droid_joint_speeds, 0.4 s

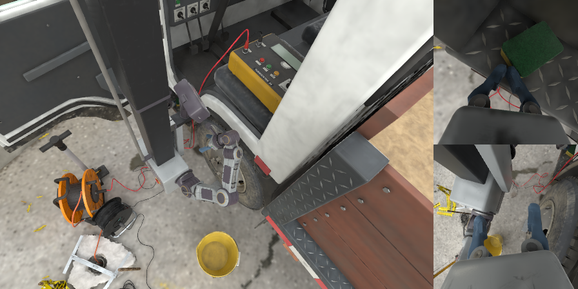R joints 159 49 75 94 -13 -102 142, 185 -135 968, -32 55 -77, 86 51 0, 72. L joints 102 79 26 86 -2 18 112, 399 549 410, 66 29 -69, 34 -94 -6, 0. Torso joints 83. Base. Camera -185 -554 1988, 35 33 -88, 79 -61 9

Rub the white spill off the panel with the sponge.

[0.00, 0.00, 0.00, 0.00, 0.00, 0.00, 0.00, 0.00, -0.03, -0.10, 0.03, 0.15, -0.02, 0.07, 0.08, 0.98, 0.000, 0.000, 0.000, 0.000]
